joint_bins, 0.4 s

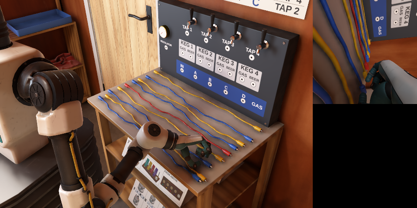R joints -16 17 117 -43 -66 21, 350 -433 12, -3 -71 -70, 95 -24 21, 14, tips 17 26 107, 17 68 108, 6 43 74, -10 40 66, -22 39 60. Torso joints 287. Base. Camera -286 -721 754, 65 49 -58, 58 -81 -4

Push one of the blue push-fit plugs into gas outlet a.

141 125 119 131 113 100 37 128 128 128 128 128 128 128 128 128 128 128 128 128 128 128 128 128 128 128
